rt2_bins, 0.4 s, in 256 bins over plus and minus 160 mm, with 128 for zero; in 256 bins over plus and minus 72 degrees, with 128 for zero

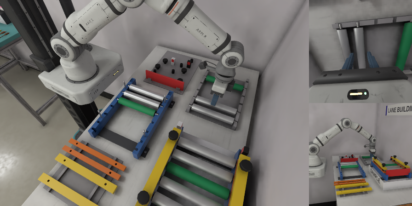R 689 157 924, -1 0 -100, -4 100 0, 41. Base. Camera 726 -386 1501, -34 53 -78, 86 51 -3

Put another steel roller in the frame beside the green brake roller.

0 128 128 107 128 128 128 160 128 128 128
